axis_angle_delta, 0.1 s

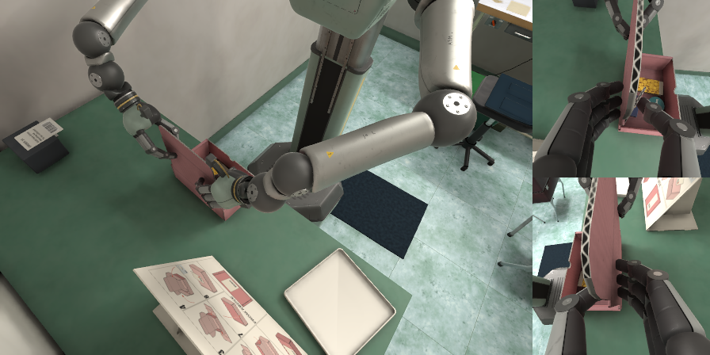R 633 -102 947, -1 74 -68, 100 0 -1, 2, tips 0 -21 144, 23 0 146, 0 0 146, -23 -2 146. L 634 49 946, 1 -73 -68, -100 -1 0, 20, tips 0 31 145, 23 -6 147, 0 -6 147, -23 -6 147. Base. Camera 867 364 1577, -46 -30 -84, -63 78 7

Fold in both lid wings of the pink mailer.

right position: 0.0 0.1 -0.1; gripper: 0.0; thumb: 0.0 1.6 -0.7; index: 0.0 -0.7 -0.4; middle: 0.0 -0.6 -0.3; ring: 0.0 -1.1 -0.6
left position: 0.0 0.0 -0.1; rotation: 0.05 0.43 0.90 0.1; gripper: 0.3; thumb: 0.0 -1.6 -0.4; index: 0.0 0.6 -0.4; middle: 0.0 0.6 -0.4; ring: 0.0 0.6 -0.4
base: 0.0 0.0 0.0
